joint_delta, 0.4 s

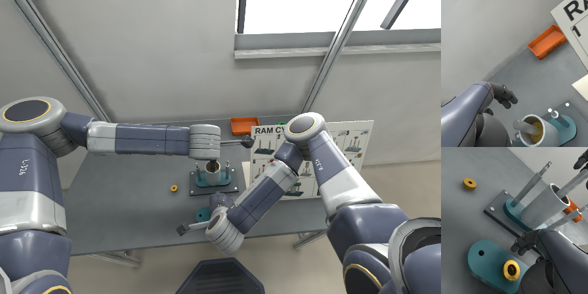R joints 4 75 -127 116 28 -89 131, 319 -9 23, 0 0 -100, 100 1 0, 73, tips 15 3 125, 24 90 125, 7 92 125, -10 41 63, -22 39 56. L joints 14 93 -97 106 53 -85 95, 456 -8 177, 0 0 -100, -100 0 0, 76, tips 15 -1 124, 24 -92 125, 6 -92 126, -10 -41 66, -21 -39 60. Torso joints 589. Base. Head -5 50. Camera 111 -7 646, 64 -5 -77, -9 -100 0

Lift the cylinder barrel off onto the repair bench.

R569419573519446436385498t500500500i500500500m500498500r500500503l500500502 L502499501502498501499500t500500500i500500500m500500500r500500500l500500499 B500500500
